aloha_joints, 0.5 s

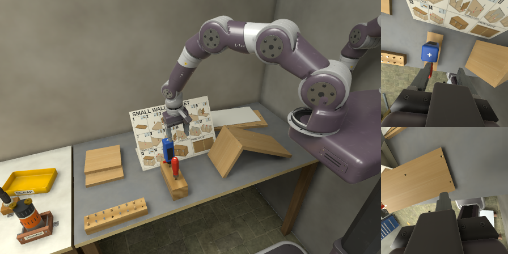R joints 16 41 75 60 92 27 -92, 387 -177 958, 21 41 -89, -21 -87 -45, 0. L joints 35 56 22 68 9 33 -40, 458 444 1057, 5 -7 -100, 4 -100 8, 66. Torso joints 981. Base. Camera -307 698 1659, 76 -31 -57, -39 -92 -2
[0.611, 0.986, 0.385, 1.195, 0.158, 0.584, -0.706, 0.70, 0.280, 0.716, 1.300, 1.041, 1.602, 0.465, -1.603, 0.00, 0.981, 0.000, 0.000, 0.000]

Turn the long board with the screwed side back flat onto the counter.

[0.513, 0.582, 0.827, 1.463, 0.964, 0.405, -1.357, 0.70, 0.291, 1.021, 1.309, 0.759, 1.669, 0.489, -1.687, 0.00, 0.981, 0.000, 0.000, 0.000]
